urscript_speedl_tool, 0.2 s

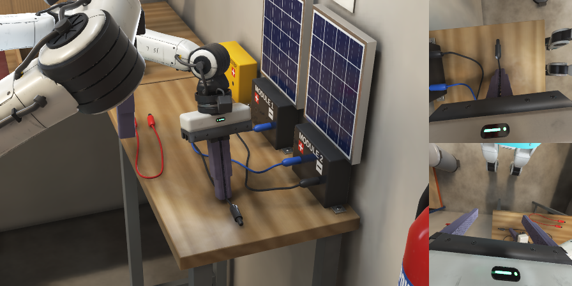R -145 482 917, 0 100 0, -27 0 96, 128. L 21 749 1076, 10 97 -24, -92 0 -40, 3. Camera 767, 0 51 86, 100 -1 0

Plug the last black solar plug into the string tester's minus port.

speedl(in_tool([0.000, 0.000, 0.000, 0.00, 0.00, 0.00]), a=5) # right
rq_move(0) # right
speedl(in_tool([0.000, 0.000, 0.000, 0.00, 0.00, 0.00]), a=5) # left
rq_move(195) # left
